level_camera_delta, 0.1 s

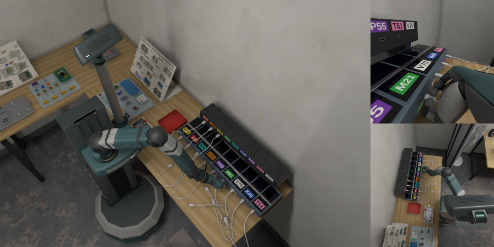R 170 1674 740, 46 80 40, 66 0 -75, 1, tips 19 35 106, 18 57 109, 7 44 63. Base. Camera 1703, -2 82 57, 100 3 0

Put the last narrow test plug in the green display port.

R500499501500500500499t503519488i504482487m500500500 B500500500
